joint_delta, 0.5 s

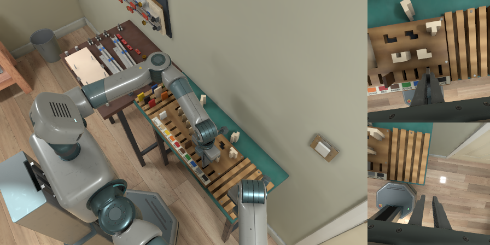R joints 94 82 -81 130 -81 99 -131, 407 -433 168, 0 0 -100, -1 -100 0, 21. L joints 91 -3 -97 98 -90 83 -80, 474 -151 61, 0 0 -100, -1 -100 0, 9. Torso joints 722. Base. Camera 144 -550 1200, 28 46 -84, 80 -60 -6

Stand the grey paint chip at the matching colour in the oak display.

L493501494500493495499491 B500500500
